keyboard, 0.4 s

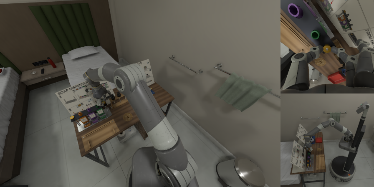R -320 676 523, 0 100 1, 9 -1 100, 23, tips 0 -25 176, 30 98 175, 0 22 178, -30 96 176. Base. Camera 823, 0 74 68, 100 0 0

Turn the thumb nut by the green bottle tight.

> r1 q37 z9 thumb 0 -5 1 middle 0 5 1
